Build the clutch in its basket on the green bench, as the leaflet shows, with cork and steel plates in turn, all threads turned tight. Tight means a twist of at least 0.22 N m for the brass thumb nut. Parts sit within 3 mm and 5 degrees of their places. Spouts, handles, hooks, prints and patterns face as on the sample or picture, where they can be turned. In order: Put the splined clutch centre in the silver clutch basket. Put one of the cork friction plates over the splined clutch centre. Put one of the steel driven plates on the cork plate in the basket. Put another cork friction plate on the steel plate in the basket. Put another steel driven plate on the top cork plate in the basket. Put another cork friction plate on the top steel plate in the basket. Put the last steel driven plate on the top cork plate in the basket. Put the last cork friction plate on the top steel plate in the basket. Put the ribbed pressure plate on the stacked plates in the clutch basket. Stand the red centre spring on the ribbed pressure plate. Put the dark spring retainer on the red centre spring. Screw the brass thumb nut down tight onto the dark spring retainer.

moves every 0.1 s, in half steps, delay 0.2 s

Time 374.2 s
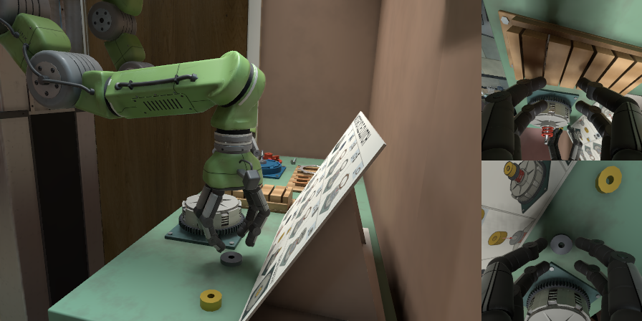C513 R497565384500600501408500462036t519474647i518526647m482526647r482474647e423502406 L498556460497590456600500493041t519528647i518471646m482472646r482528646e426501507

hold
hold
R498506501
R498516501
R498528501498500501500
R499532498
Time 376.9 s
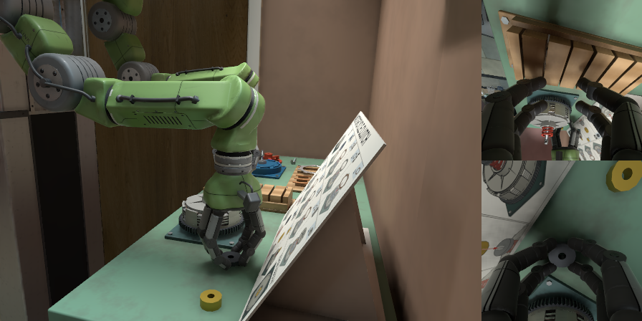C513 R497573384500600500408500461013t519487646i518516646m482516646r482484646e423503406 L498556460496590456600500493041t519528647i518471646m482472646r482528646e426501507

R498484501
R498472501500498500500
R496460505500494500500
R493446515500488500500
R489434527500482500500
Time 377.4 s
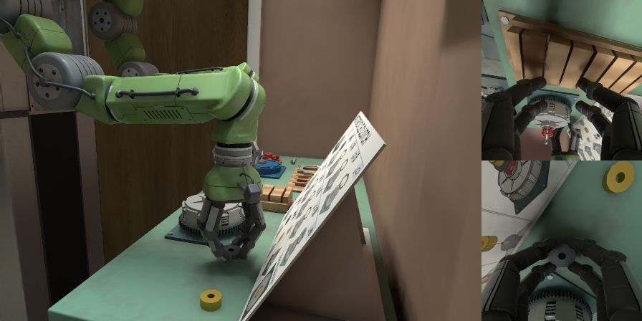C513 R497569385500600500408500460013t519487646i518516646m482516646r482484646e423503406 L498556460496590456600500493041t519528647i518471646m482472646r482528646e426501507

R485428542500478500500
R480426555500474500500
R476432570500472500500
R474440579501472502500
R474456579501472502500
